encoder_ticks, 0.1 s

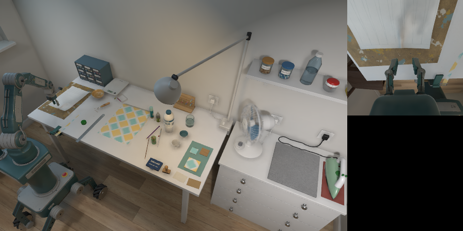R joints -26 40 99 0 41 25, 497 231 77, 1 0 -100, 1 -100 0, 31. Base. Camera -332 -1291 1404, 62 31 -72, 45 -89 0
1755,2503,3171,2047,2513,2336,31,0,0,2048

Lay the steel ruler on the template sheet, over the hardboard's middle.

1800,2438,3262,2056,2490,2291,34,0,0,2048
